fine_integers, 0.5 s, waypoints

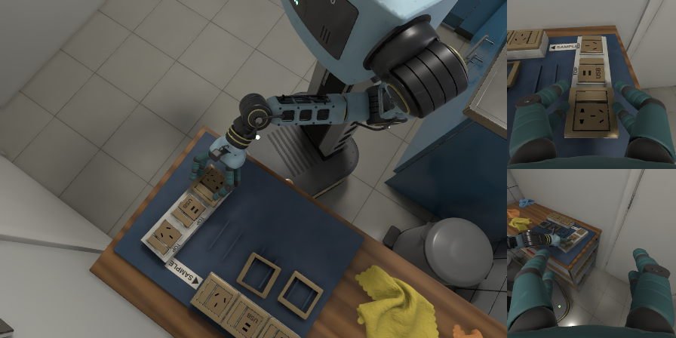R 359 -300 409, 52 70 -49, 82 -57 5, 112, tips 19 -66 131, 19 66 131, -19 66 131, -19 -66 131. L 435 108 85, 75 26 -60, 32 -95 -1, 60, tips 19 38 131, 19 -38 131, -19 -41 132, -19 40 131. Base. Camera 463 343 987, -15 -23 -96, -86 51 2
35893,-29994,40856,-20997,-11426,-12749,11170,1858,-6584,13116,1857,6568,13122,-1857,6568,13122,-1857,-6568,13122,43539,10782,8511,-26498,-4331,-13140,5956,1857,3791,13137,1857,-3784,13145,-1857,-4134,13170,-1857,3984,13144,0,0,0

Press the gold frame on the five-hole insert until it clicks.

35890,-29996,40855,-21002,-11440,-12757,11170,1858,-6583,13116,1857,6567,13123,-1857,6567,13122,-1857,-6567,13123,43323,10650,8464,-26487,-4366,-13236,3459,1857,3044,13032,1857,-2726,12940,-1857,-2776,12974,-1857,2773,12989,-7,-11,1
